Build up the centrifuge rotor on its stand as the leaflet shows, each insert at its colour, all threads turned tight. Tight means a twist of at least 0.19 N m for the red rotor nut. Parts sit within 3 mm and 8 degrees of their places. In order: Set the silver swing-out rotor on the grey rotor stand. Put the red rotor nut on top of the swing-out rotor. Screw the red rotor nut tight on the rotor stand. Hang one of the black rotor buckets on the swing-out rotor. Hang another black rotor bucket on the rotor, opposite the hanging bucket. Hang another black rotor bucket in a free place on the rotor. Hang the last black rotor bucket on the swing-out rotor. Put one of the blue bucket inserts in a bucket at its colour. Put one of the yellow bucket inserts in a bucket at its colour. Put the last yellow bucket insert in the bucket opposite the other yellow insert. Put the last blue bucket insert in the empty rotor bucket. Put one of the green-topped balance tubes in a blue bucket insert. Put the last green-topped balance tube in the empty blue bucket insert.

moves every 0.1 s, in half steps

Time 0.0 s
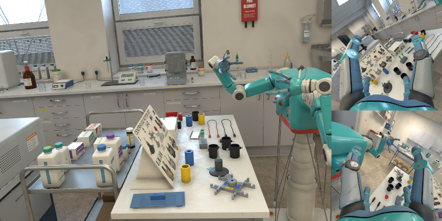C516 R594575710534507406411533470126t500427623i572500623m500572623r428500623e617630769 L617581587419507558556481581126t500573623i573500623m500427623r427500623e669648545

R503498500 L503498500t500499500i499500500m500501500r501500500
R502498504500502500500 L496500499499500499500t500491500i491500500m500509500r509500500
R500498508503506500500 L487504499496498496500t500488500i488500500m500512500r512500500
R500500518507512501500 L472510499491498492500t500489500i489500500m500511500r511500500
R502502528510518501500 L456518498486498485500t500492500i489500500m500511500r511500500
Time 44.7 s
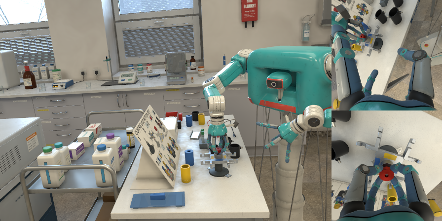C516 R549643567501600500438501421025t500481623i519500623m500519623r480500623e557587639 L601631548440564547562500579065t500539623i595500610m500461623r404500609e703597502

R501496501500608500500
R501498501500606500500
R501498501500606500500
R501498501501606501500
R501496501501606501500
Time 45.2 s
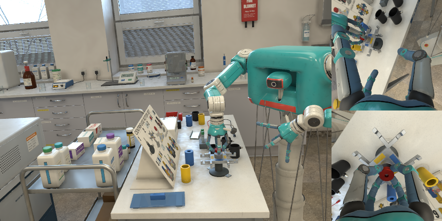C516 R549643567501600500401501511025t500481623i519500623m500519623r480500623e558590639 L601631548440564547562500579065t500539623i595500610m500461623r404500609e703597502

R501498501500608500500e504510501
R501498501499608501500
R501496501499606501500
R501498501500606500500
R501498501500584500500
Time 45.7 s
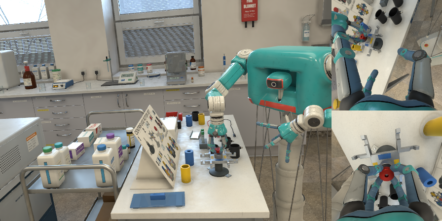C516 R549643567501600499457501590025t500481623i519500623m500519623r480500623e561594639 L601631548440564547562500579065t500539623i595500610m500461623r404500609e703597502

R501496501501540501500
R501498501501510501500
hold
hold
R501496501500498500500t500507497i489500496m500489496r510500496
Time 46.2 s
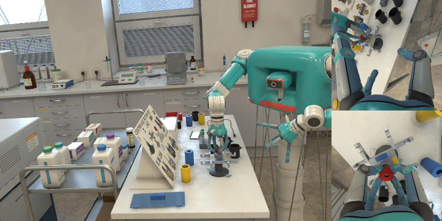C516 R549643567500600500474500597026t500480623i519500623m500519623r480500623e561594638 L601631548440564547562500579065t500539623i595500610m500461623r404500609e703597502

R501496501500488500500t500501500i499500500m500499500r501500500
R501498501500452500500t500499500i501500500m500501500r499500500
R501498501500414500500t500497500i502500500m500502500r498500500e487486502
R501498501500398500500t500496499i503500499m500503499r497500499
R501496501500394500500i503500499m500503499r496500499
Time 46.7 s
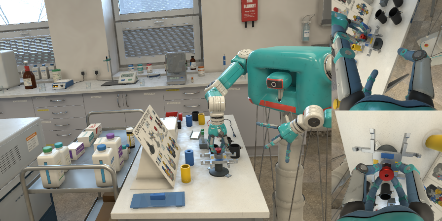C516 R549643567500600500421500561033t500476623i523500623m500523623r477500623e559592639 L601631548440564547562500579065t500539623i595500610m500461623r404500609e703597502

R503496500499394499500t500498500r497500500
R500496500500394500500i503500500m500503500
R499496501500394500500t500499501
R501498501501394499500t500499500e492482500
R501498501500394500500r499500500
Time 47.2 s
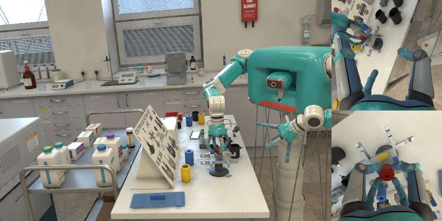C516 R549643567501600500406501465038t500474623i526500623m500526623r475500623e557589639 L601631548440564547562500579065t500539623i595500610m500461623r404500609e703597502

R500496500500394500500
R501496501500392500500
R501496501500394500500
R501498501500394500500
R500496500500392500500
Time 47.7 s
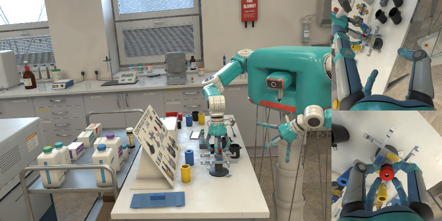C516 R549643567500600500481500402039t500474623i526500623m500526623r474500623e556586639 L601631548440564547562500579065t500539623i595500610m500461623r404500609e703597502

R501496501500392500500
R501496501500394500500
R501498501500394500500e496486496
R500498500500394500500
R500496500500394500500
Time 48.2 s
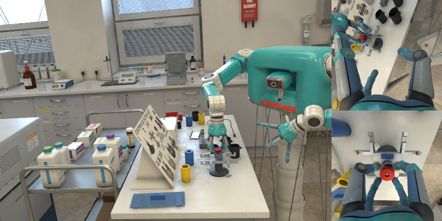C516 R549643567501600500573499432039t500474623i526500623m500526623r474500623e555583639 L601631548440564547562500579065t500539623i595500610m500461623r404500609e703597502

R501496501500394500500
R501496501500394500500
R501498501500392500500
R501498501501392501500
R501496501500394500500
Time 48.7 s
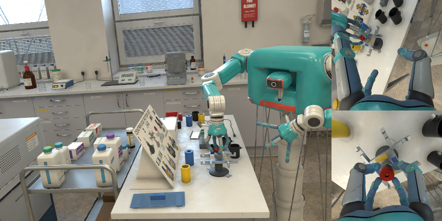C516 R549643567500600500596500526039t500474623i526500623m500526623r474500623e554581639 L601631548440564547562500579065t500539623i595500610m500461623r404500609e703597502

R503496500500394500500e497488497
R501496501500392500500t500504500i497500500m500497500r504500500
R501496501500394500500i496500500m500496500
R501498501500402500500t500504500m500496500r504500500
R501498501500438500500t500504500i496500500m500496500r504500500
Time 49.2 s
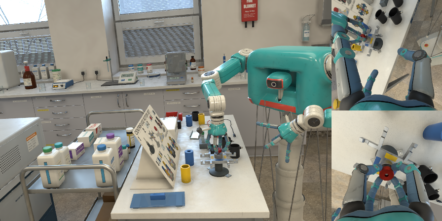C516 R549643567500600500535500594031t500478623i523500623m500522623r477500623e554579639 L601631548440564547562500579065t500539623i595500610m500461623r404500609e703597502

R500498500500478500500t500504500i496500500m500496500r504500500
Rt500499500i496500500m500496500r502500500
Ri498500500m500501500r499500500
R501498501500508500500t500506498i493500497m500492497r509500497
R501498501500546500500t500512495i486500493m500485493r516500493
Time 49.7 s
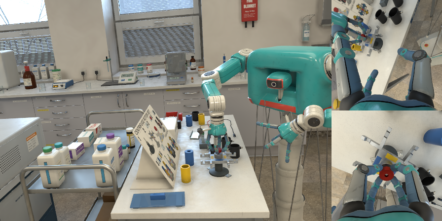C516 R549643567500600500533500594029t500479623i520500623m500521623r478500623e554579638 L601631548440564547562500579065t500539623i595500610m500461623r404500609e703597502

R501498501500586500500i485500493m500484493r517500493
R501496501499602501500r516500493e499502501
R501496501499606501500t500510496
R501496501500608500500
R501496501500606500500
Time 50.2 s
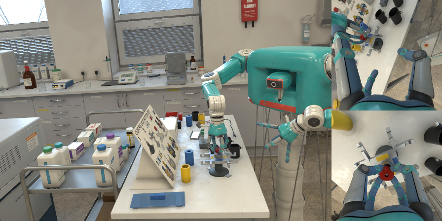C516 R549643567501600500598499520027t500480623i519500622m500520623r479500623e554581639 L601631548440564547562500579065t500539623i595500610m500461623r404500609e703597502

R501496499500606500500
R501496499499608501500e503502500
R500498500499608501500t500511495i485500493m500484492
R500498500500608500500t500512494i483500491m500482491r518500491
R500496500500606500500t500514493i481500490m500480490r520500490
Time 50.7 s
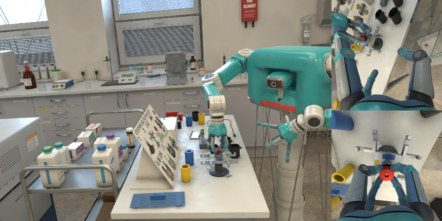C516 R549643567500600500575500434026t500480623i519500622m500520623r480500623e555583639 L601631548440564547562500579065t500539623i595500610m500461623r404500609e703597502

R500496500500606500500i480500490m500479489r521500489
R500496500499606501500t500513494i482500491m500481491r518500491
R500496500499608501500t500514493i480500490m501480489r520500489e501506501
R500496500500608500500
R500496500500606500500t500512495i483501492m501483492r517501492
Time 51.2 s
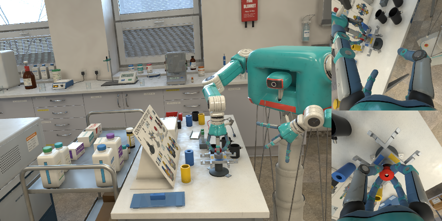C516 R549643567501600500474501403026t500481623i519500622m500520622r480500623e556585639 L601631548440564547562500579065t500539623i595500610m500461623r404500609e703597502

R500496500500606500500t500514493i481501490m501481490r519501490
R500498500499608501500i480501490m501480490r520501490
R500498500499608501500t500513494i482501491m501482491r518501491e501506501
R501496501500606500500t500515493i480501490m501480490r520501490
R500496503500606500500t500512494i484501492m501483492r517501491
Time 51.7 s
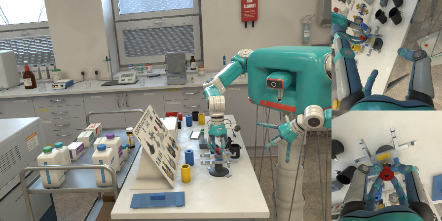C516 R549643567501600500404501471026t500481623i519500622m500520623r480500623e557588639 L601631548440564547562500579065t500539623i595500610m500461623r404500609e703597502

R501498501500608500500t500511495i486501493m501485493r515501493
R501498501500608500500i485501493m501485493r515501493
R501496501500606500500t500510496i487501494m501486494
R501498501500606503500t500511495i485501493m501485493r516501493
R501498501500608503500t500510495i486501494m501486494r515501493e506508500
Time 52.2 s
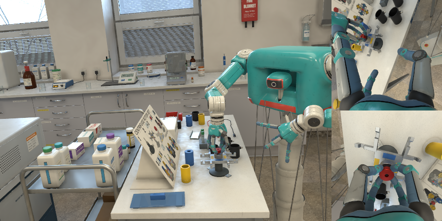C516 R549643567500600500425500566026t500480623i519500622m500520623r480500623e560592638 L601631548440564547562500579065t500539623i595500610m500461623r404500609e703597502

R501498501500608500500i486501494m501486494r514501493
R501498501500598500500t500511495i485501493m501485493r516501493
R501498501500562500500i486501494m501486494r515501494
R503496503500522500500i486501494m502486494r515501494
Rt500510495i486501494m502486493r515501493
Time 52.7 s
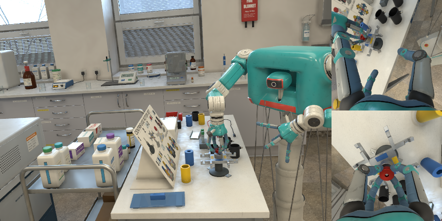C516 R549643567501600500474500597026t500480623i520500623m500520623r480500623e561594638 L601631548440564547562500579065t500539623i595500610m500461623r404500609e703597502

R501498501t500511495i485501493m502485493r516501493
Rt500513494i483501492m502483492r518501491
Rt500514493i481501490m502481490r520501490
Rt500509496i488501495m501488495r513501494
R501496501500498500500t500503499i496500499m500496499r504500499
R501496501500490500500t500499500i501500500m500501500r499500500
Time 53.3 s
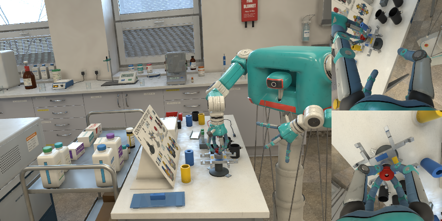C516 R549643567501600500472500596028t500480623i520500623m500521623r479500623e561594638 L601631548440564547562500579065t500539623i595500610m500461623r404500609e703597502

R501498501500452500500t500498500i502500500m500502500r498500500
R501498501500414500500t500497500i503500500m500503500r497500500
R501498501500398500500t500496500i504500500m500504500r496500500
R501496501499394499500e486486504
R501496501499394499500
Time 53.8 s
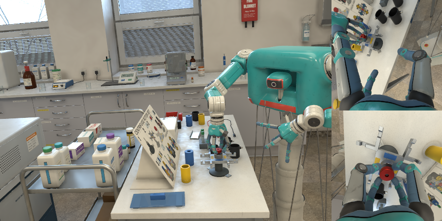C516 R549643567501600500410501543037t500475623i525500623m500525623r475500623e559591639 L601631548440564547562500579065t500539623i595500610m500461623r404500609e703597502

R500496500500394500500t500499500
R500498500500394500500i501500500r499500500
R501498501499392499500
R501496501499392499500
R501496501500394500500e493482499
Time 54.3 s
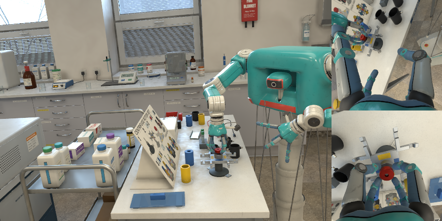C516 R549643567501600500416501446038t500474623i526500623m500526623r474500623e557588639 L601631548440564547562500579065t500539623i595500610m500461623r404500609e703597502

R501498501500396500500
R499498501500394500500
R500498500500394500500
R501496501500392500500
R501496501499392499500
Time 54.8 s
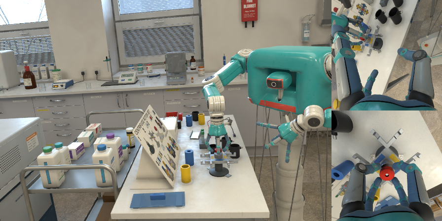C516 R549643567501600500502500400038t500474623i526500623m500526623r474500623e556585639 L601631548440564547562500579065t500539623i595500610m500461623r404500609e703597502

R501496501499394499500
R501498501500394500500
R500498500500394500500
R501496501500394500500e496486499
R501496501500394500500
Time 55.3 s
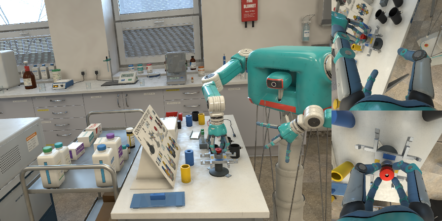C516 R549643567501600500586499448038t500474623i526500623m500526623r474500623e555583639 L601631548440564547562500579065t500539623i595500610m500461623r404500609e703597502

R501496501500392500500
R503498500500394500500
R501498501500392500500
R501498501500392500500
R500496500499394499500
